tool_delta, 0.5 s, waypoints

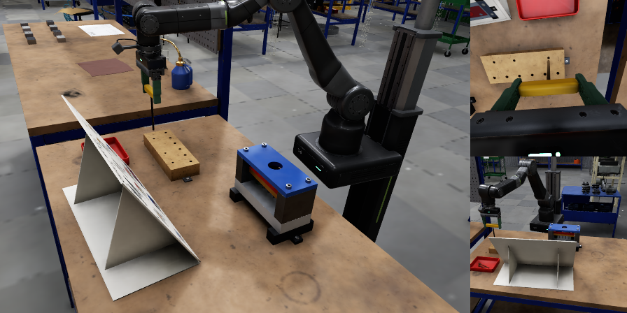R -225 431 1068, 0 100 0, -51 0 86, 84. Base. Camera 624, 3 51 86, 100 -6 0

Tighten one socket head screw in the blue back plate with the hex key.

R479442478500501466486 B500500500
